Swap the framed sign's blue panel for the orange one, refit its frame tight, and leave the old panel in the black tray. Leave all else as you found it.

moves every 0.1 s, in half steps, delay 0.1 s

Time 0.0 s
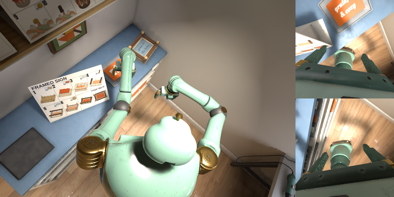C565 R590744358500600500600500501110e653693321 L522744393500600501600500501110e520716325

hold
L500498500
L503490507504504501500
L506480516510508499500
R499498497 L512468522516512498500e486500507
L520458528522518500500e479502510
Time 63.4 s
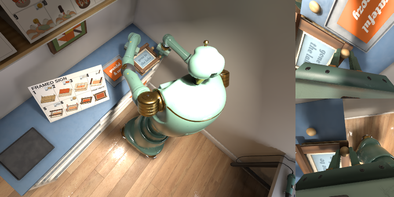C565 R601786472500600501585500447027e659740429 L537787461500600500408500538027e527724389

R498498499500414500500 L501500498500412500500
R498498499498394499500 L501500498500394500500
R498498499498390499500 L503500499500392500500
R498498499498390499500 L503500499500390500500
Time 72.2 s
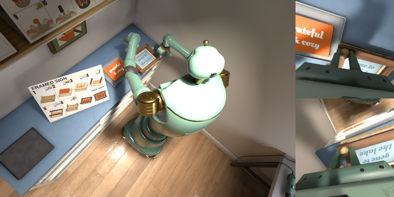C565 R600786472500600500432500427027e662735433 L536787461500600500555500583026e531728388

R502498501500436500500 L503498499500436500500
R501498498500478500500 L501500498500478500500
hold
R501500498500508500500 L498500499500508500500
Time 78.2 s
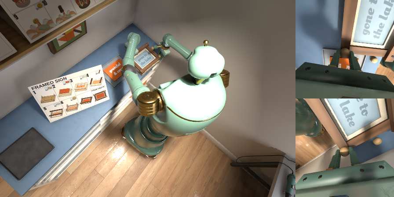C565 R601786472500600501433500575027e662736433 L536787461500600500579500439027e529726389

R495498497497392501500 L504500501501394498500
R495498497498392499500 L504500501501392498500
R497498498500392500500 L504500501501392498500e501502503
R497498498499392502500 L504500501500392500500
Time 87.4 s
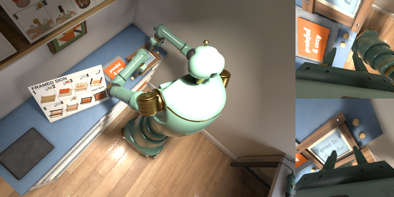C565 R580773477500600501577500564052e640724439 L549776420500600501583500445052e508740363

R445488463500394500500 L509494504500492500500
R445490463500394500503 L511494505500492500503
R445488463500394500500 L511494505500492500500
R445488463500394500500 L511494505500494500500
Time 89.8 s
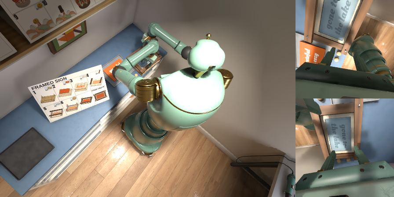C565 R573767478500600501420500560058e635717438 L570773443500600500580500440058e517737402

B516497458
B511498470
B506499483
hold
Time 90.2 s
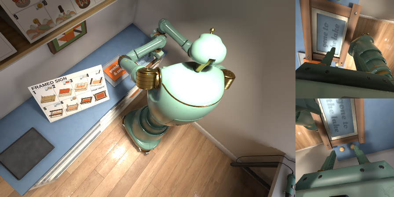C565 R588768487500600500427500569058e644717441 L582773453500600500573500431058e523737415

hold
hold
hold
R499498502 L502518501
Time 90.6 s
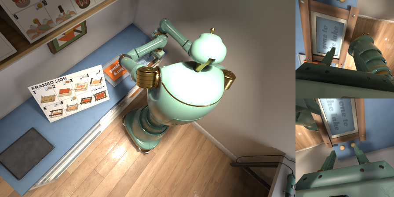C565 R589767487500600501427500569058e644717441 L582773453500600500572500431058e523737416

R496498502500498500500 L501534503500500500497
R496498502 L501540503
R497498501 L501536503
L500524500
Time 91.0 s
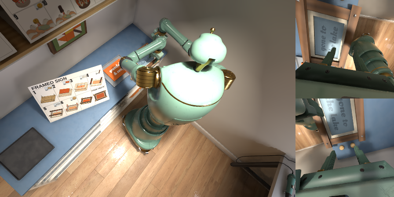C565 R588767488500600500427500568058e643717441 L582779454500600500572500431055e525741413

hold
hold
hold
hold
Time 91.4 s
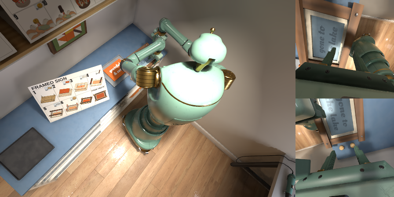C565 R588767488500600500427500568058e642716441 L582782454500600500572500431055e526743411

hold
hold
hold
hold
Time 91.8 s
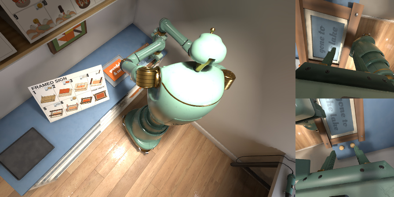C565 R588767488500600500427500568058e643716441 L582782454500600500572500431055e526743411

R503498499 L503498499
hold
hold
hold
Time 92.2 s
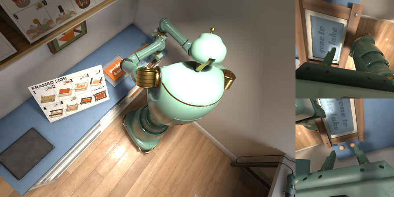C565 R588767488500600500427500568058e643717441 L582782454500600500572500431055e526743411

L499518497e507514486
L498540496500498500500e511524476
L498548496e511524476
L499546497e510520478
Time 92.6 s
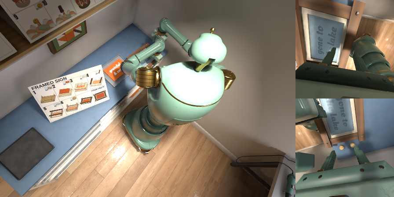C565 R588767488500600500427500568058e643716441 L582786454500600500573500431055e527745408

L499540497
L499530497
L501516498
hold
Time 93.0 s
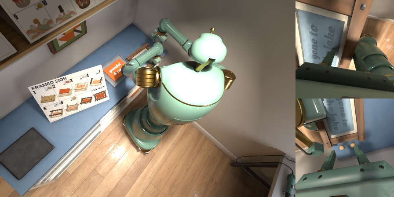C565 R588767488500600500427500568058e643716441 L582795453500600500573500432055e529749404

L501498498500500500500
L498498499500500500460
L500498500500500500460
L500500500500500500462
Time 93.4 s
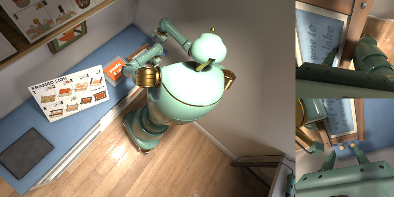C565 R588767488500600500427500568058e643716441 L582795453500600500573500432038e529749404

hold
hold
R500500500
hold
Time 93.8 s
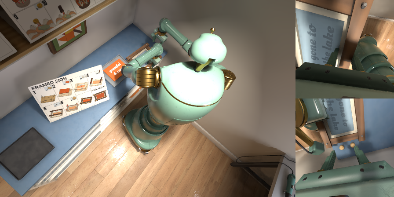C565 R588767488500600500427500568058e643716441 L582795453500600500573500432038e529749404

hold
L500486500
L500474500
L500466500
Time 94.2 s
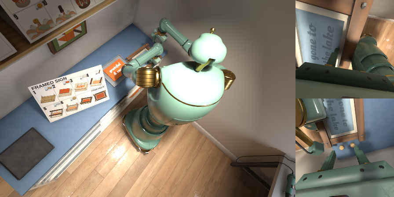C565 R588767488500600500427500568058e643716441 L582794453500600500573499432038e529748405

L500466500
L500466500
L500466500
L500466500
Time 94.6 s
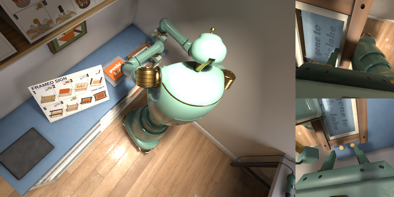C565 R588767488500600500427500568058e643716441 L582788453501600500573499432038e527746407

L500468500
L501480498
hold
L500498500
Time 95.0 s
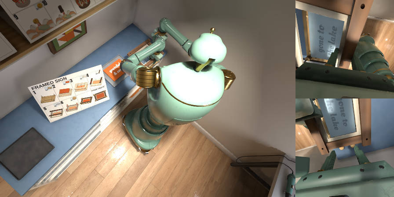C565 R588767488500600500427500568058e643716441 L582782453500600500573500432038e526743410

hold
hold
hold
hold
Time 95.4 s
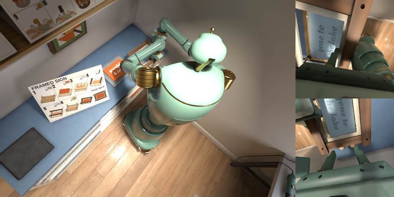C565 R588767488500600500427500568058e643716441 L582782453500600500573499432038e526743410

L491498510
L478498522
L473498525e497500501
L473498525
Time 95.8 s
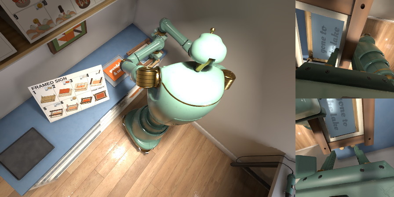C565 R588767488500600500427500568058e643716441 L580782456501600499573499432038e525743411

L475498527
L474496528503498502500
L472498527
L472498527
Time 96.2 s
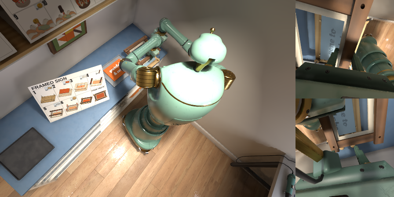C565 R588767488500600500427500568058e643717441 L574782463500600500573500432038e524742411

L475496527
L475496527
L472498527
L473498525
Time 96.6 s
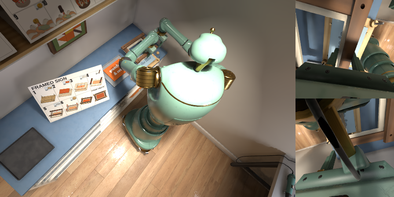C565 R588767488500600500427500568058e643717441 L569782468500600500573500432038e524740412

L475496527
L475496527
L473498525
L472498527
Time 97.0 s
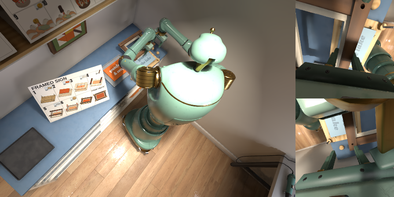C565 R588767488500600500427500568058e643717441 L562782475500600500573500432038e523738415

L474496528
L475496527
L476498525
L475496527
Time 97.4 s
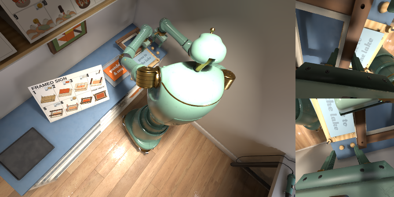C565 R588767488500600500427500568058e643717441 L556782481500600500573500432038e523735417

L475496527
L473498525
L475498527
L476498525
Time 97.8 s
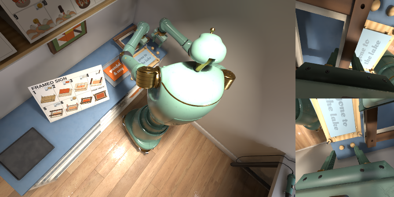C565 R588767488500600500427500568058e643717441 L551782486500600500573500432038e524733419

L477498523
L478502522
L484512516
L493524507
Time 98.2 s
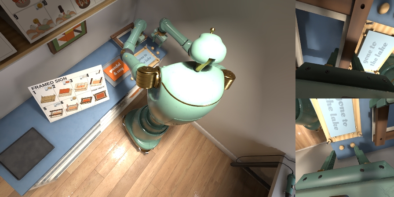C565 R588767488500600500427500568058e643717441 L546783492500600500573500432038e525729423

L499532502
L500532500
L500532500
L498532499
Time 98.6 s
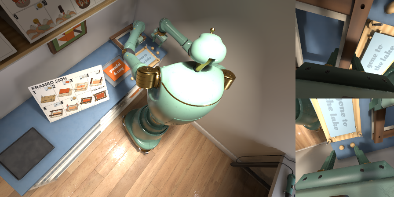C565 R588767488500600500427500568058e643717441 L545789493500600500573500432038e527730423

L499534497
L501532498
L500528500
L500522500
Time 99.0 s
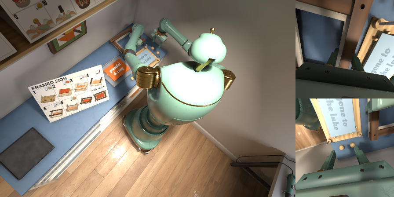C565 R588767488500600500427500568058e643717441 L545798493500600500573500432038e530731423

L500518500
L501514498
L500508500
hold
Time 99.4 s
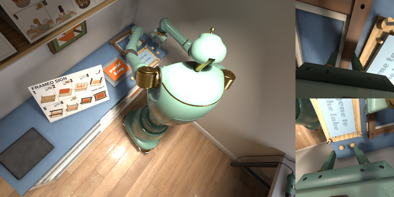C565 R588767488500600500427500568058e643717441 L545802493500600500573500432038e532731423

hold
hold
hold
hold
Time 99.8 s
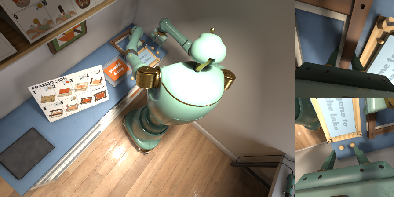C565 R588767488500600500427500568058e643717441 L545803493500600500573500432038e532731423

hold
hold
hold
L500500500500500500514
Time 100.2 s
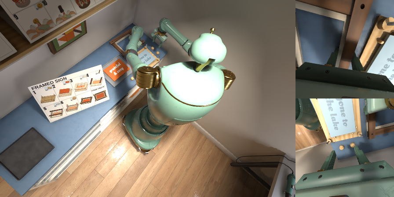C565 R588767488500600500427500568058e643717441 L545803493500600500573500432038e532731423

hold
hold
hold
L501490498
